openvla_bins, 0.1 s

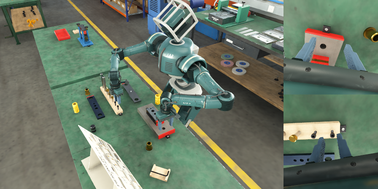R -168 44 1556, 5 79 61, 61 46 -65, 29. L 143 189 1341, 4 80 60, -89 30 -34, 66. Base. Camera 1067, -4 -79 -61

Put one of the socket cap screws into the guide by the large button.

128 129 128 128 126 127 66 128 128 128 128 128 128 153 128 128 128
